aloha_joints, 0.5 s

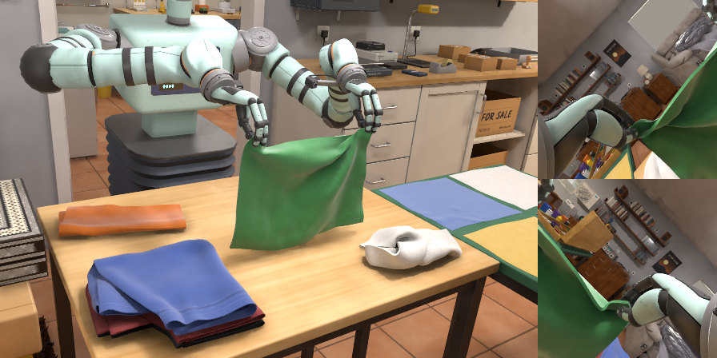R joints 90 53 -64 101 53 -74 91, 661 -85 1035, 46 8 -88, 87 15 47, 0, tips 14 36 103, 19 49 105, 3 47 104. L joints 59 37 -16 103 51 -89 56, 661 171 1034, 46 -8 -88, -87 14 -47, 2, tips 13 -34 103, 18 -50 105, 3 -49 105. Torso joints 192. Base. Camera 1412 -520 1311, -79 49 -37, 51 86 6
[1.038, 0.647, -0.278, 1.801, 0.890, -1.555, 0.981, 0.03, 0.013, -0.034, 0.103, 0.018, -0.050, 0.105, 0.003, -0.049, 0.105, 1.566, 0.920, -1.125, 1.759, 0.931, -1.295, 1.582, 0.00, 0.014, 0.036, 0.103, 0.019, 0.049, 0.105, 0.003, 0.047, 0.104, 0.192, 0.000, 0.000, 0.000]

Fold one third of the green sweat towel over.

[1.038, 0.647, -0.278, 1.802, 0.890, -1.555, 0.982, 0.00, 0.015, -0.045, 0.099, 0.017, -0.039, 0.101, 0.004, -0.044, 0.103, 1.566, 0.920, -1.125, 1.759, 0.932, -1.295, 1.581, 0.00, 0.014, 0.047, 0.098, 0.017, 0.039, 0.101, 0.004, 0.046, 0.103, 0.192, 0.000, 0.000, 0.000]
